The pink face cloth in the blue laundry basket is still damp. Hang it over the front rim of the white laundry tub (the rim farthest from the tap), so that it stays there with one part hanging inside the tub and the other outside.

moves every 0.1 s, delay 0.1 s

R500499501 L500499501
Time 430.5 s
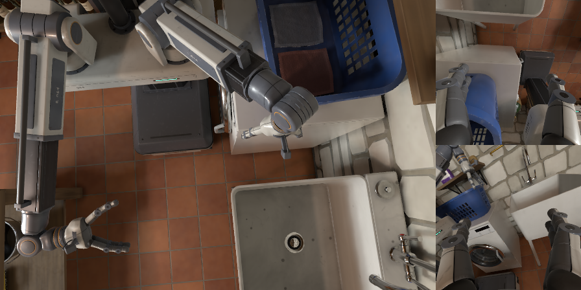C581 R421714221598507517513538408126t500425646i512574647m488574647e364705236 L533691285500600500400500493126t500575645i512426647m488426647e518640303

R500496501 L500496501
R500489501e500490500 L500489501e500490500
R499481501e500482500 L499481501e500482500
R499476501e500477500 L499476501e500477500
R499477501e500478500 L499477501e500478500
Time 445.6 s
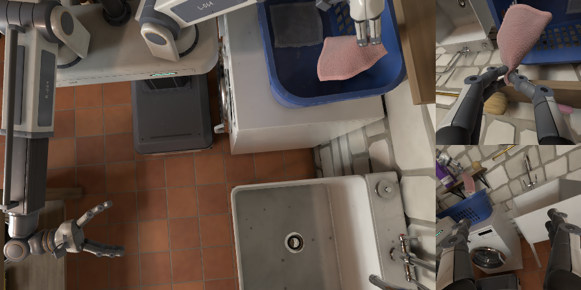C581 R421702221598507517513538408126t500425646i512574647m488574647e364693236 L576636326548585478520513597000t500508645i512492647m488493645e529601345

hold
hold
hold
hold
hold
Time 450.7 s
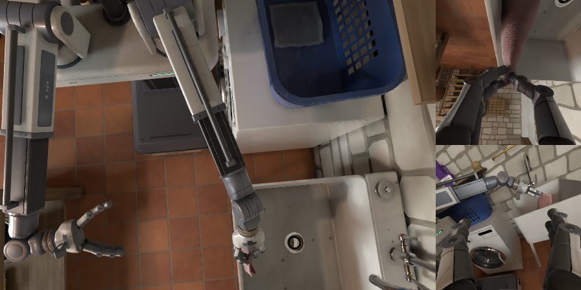C581 R421702221598507517513538408126t500425646i512574647m488574647e364693236 L516733193506571430600500508000t500507645i512492648m488493645e506684259

L471505497
L471505498
L472507498
L473510498
L476515499
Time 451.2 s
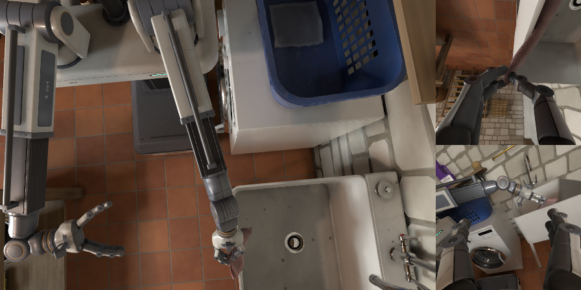C581 R421702221598507517513538408126t500425646i512574647m488574647e364693236 L501737191505571430600500508000t500507645i512492648m488493645e494688259

L479520499
L482523499
L486524500
L490522500
L494519500
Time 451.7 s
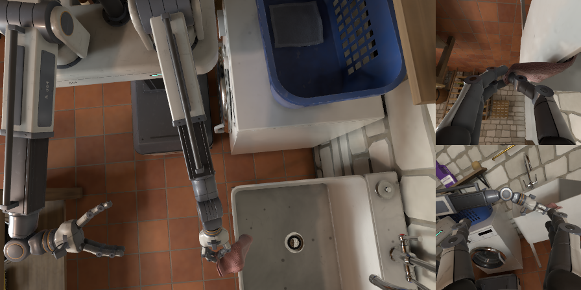C581 R421702221598507517513538408126t500425646i512574647m488574647e364693236 L491750191505571430600500508000t500507645i512492648m488493645e485697258

L497511501
hold
hold
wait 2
L500498500
L500497500
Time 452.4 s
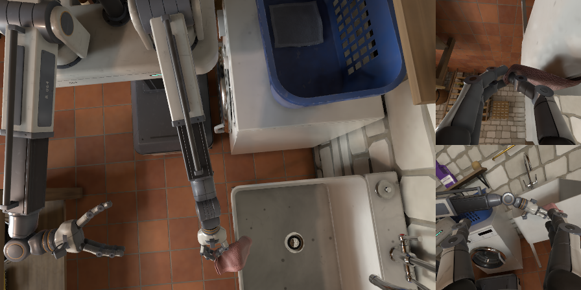C581 R421702221598507517513538408126t500425646i512574647m488574647e364693236 L490754191505571430600500508000t500507645i512492648m488493645e484702258

hold
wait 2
L500498501t500483490i500517491m500511494
Lt500502498i500499498m500494500
Lt500522501i500478499m500476501
Lt500528502i500471500m500476502
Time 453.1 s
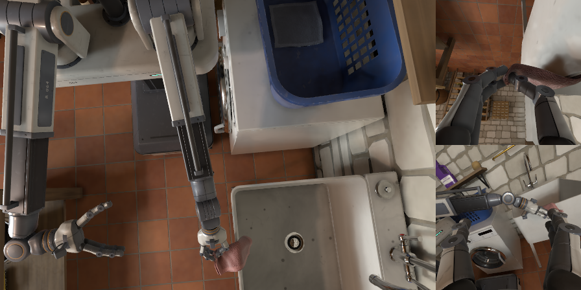C581 R421702221598507517513538408126t500425646i512574647m488574647e364693236 L490753191505571430600500508002t500509644i512490647m488490645e484702257

Lt500528501i500473500m500475501
Lt500516500i500486500m500486500
hold
Lt500502500
hold
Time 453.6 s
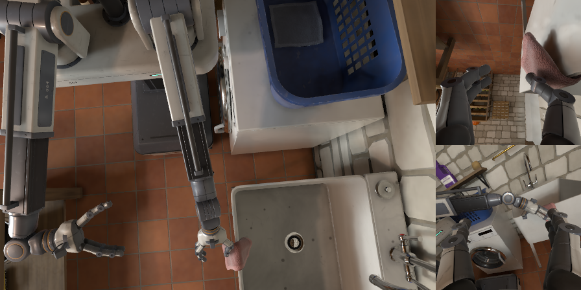C581 R421702221598507517513538408126t500425646i512574647m488574647e364693236 L490753191505571430600500508060t500539646i512462647m488462647e484702257

hold
hold
hold
L498496504
L495490509
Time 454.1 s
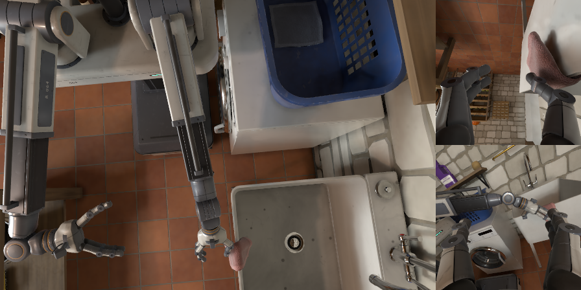C581 R421702221598507517513538408126t500425646i512574647m488574647e364693236 L490753191505571430600500508061t500539646i512462647m488462647e484702257

L492483514
L489478519
L486474523
L485469526
L485468527
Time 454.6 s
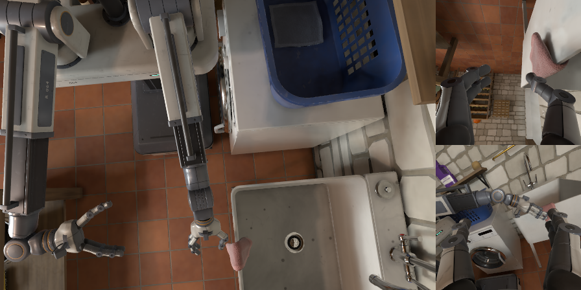C581 R421702221598507517513538408126t500425646i512574647m488574647e364693236 L485743200505571430600500508061t500539646i512462647m488462647e480694266

L486469525
L488474521
L491478517
L494485512
hold
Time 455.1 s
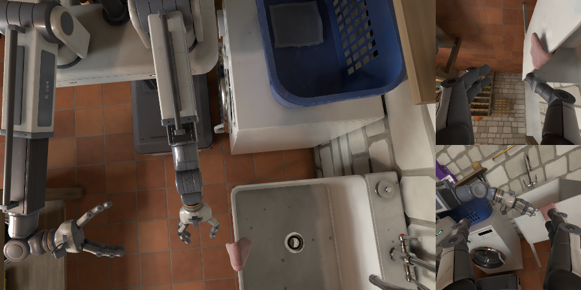C581 R421702221598507517513538408126t500425646i512574647m488574647e364693236 L479729211505571430600500508061t500539646i512462647m488462647e474682278

hold
R500499501
L500498501
hold
hold
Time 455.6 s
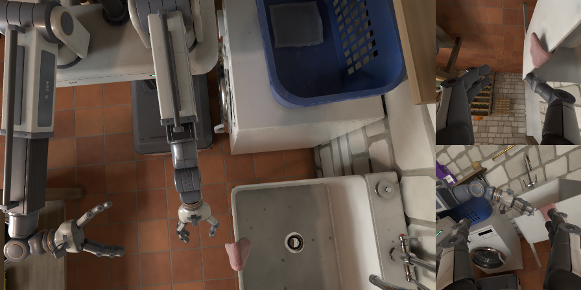C581 R421702221598507517513538408126t500425646i512574647m488574647e364693236 L479729212505571430600500508061t500539646i512462647m488462647e474681280

L500499501
hold
hold
hold
hold
